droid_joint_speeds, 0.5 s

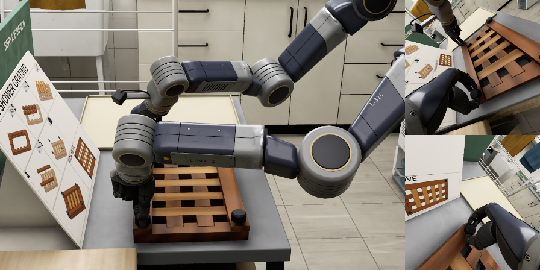R joints -2 49 -35 58 -12 -104 91, 601 -152 931, 1 0 -100, 38 -93 0, 25, tips 13 26 124, 24 66 125, 6 66 125, -10 41 57, -22 42 51. L joints 25 63 -57 43 85 -81 -78, 601 153 933, 0 -1 -100, -8 100 -1, 25, tips 15 -27 124, 24 -67 125, 6 -66 125, -9 -41 57, -22 -41 52. Torso joints 657. Base. Camera 580 1158 1545, -8 -91 -41, -100 8 2

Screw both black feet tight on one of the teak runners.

[0.28, -0.22, -0.17, 0.45, 0.07, 0.32, -0.68, 0.64, -0.001, -0.009, 0.000, 0.000, 0.009, 0.000, 0.000, 0.012, 0.001, 0.000, 0.000, 0.004, 0.000, 0.000, 0.000, 0.29, -0.21, -0.12, 0.60, -0.33, 0.39, 0.97, 0.65, 0.001, 0.009, 0.001, 0.000, -0.007, 0.000, 0.000, -0.009, 0.000, -0.001, 0.001, 0.007, 0.000, 0.002, 0.005, -0.001, 0.000, 0.000, 0.000]
